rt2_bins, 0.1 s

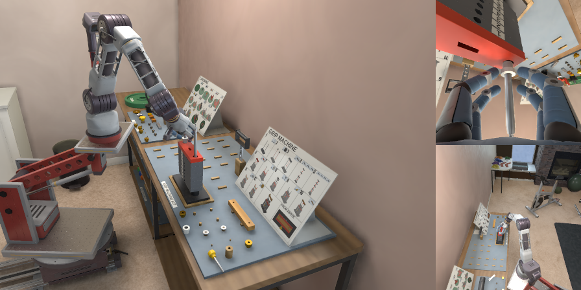R 721 -257 244, 27 59 -76, -89 46 3, 30, tips 18 -23 146, 18 23 146, -18 23 147, -18 -22 147. Base. Camera 830 -1467 798, 2 90 -44, 100 0 4

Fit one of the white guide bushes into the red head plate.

0 128 128 128 128 127 128 193 128 128 128 128 128 128 128 128 128 128 128 128 128 128 128
